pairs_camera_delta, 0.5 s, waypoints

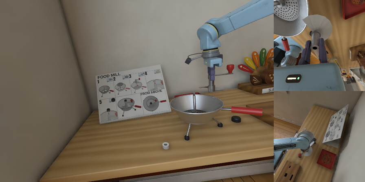R 341 -67 573, 17 95 27, 25 -31 92, 21. Camera 338, -17 -95 -26

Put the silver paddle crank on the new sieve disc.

position x=-110 y=-9 z=-76 rotation rx=+1.5 ry=+7.5 rz=+2.1 grip=-9
